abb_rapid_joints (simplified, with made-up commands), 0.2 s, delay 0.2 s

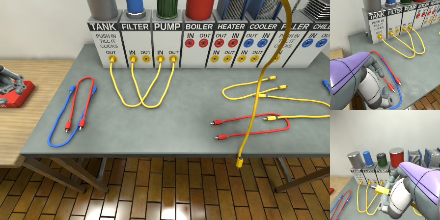R joints 101 66 -43 122 90 -73 76, 455 -149 420, 5 68 -74, 100 -8 0, 3, tips 18 33 107, 18 57 109, 7 45 63, -10 43 56. L joints 56 90 -37 94 117 -64 -1, 420 398 192, -26 -42 -87, -96 17 20, 15, tips 17 -26 106, 17 -68 108, 6 -43 74, -10 -40 66. Torso joints 470. Base. Head 0 52. Camera 142 0 502, 62 0 -79, 0 -100 0
T_ROB_R: MoveAbsJ [101.5,66.2,-43.2,121.5,90.1,-72.7,75.6], v10, fine, tool0;
T_ROB_R: g_MoveTo 2.7;
T_ROB_R: Set_thumb [18.0,33.3,106.8];
T_ROB_R: Set_index [18.2,57.4,109.4];
T_ROB_R: Set_middle [6.5,44.7,62.8];
T_ROB_R: Set_ring [-10.1,42.9,56.1];
T_ROB_L: MoveAbsJ [56.2,89.7,-37.0,94.3,116.5,-64.4,-0.7], v10, fine, tool0;
T_ROB_L: g_MoveTo 15.3;
T_ROB_L: Set_thumb [17.0,-25.6,106.1];
T_ROB_L: Set_index [17.1,-68.3,107.6];
T_ROB_L: Set_middle [6.5,-43.3,73.9];
T_ROB_L: Set_ring [-10.2,-40.0,65.9];
Set_torso [470.2];
Set_base [0.0,0.0,0.0];
Set_head [0.0,51.9];

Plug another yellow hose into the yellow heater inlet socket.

T_ROB_R: MoveAbsJ [115.7,59.6,-43.9,118.3,86.6,-84.8,91.0], v300, fine, tool0;
T_ROB_R: g_MoveTo 0.0;
T_ROB_R: Set_thumb [21.0,57.8,88.9];
T_ROB_R: Set_index [25.2,28.3,86.8];
T_ROB_R: Set_ring [-10.0,42.5,56.3];
T_ROB_L: MoveAbsJ [56.3,89.8,-36.9,94.3,116.6,-64.4,-0.7], v10, fine, tool0;
T_ROB_L: g_MoveTo 15.5;
T_ROB_L: Set_index [16.5,-69.1,107.5];
T_ROB_L: Set_middle [6.5,-43.4,73.8];
T_ROB_L: Set_ring [-10.2,-40.1,65.5];
Set_head [0.1,51.9];
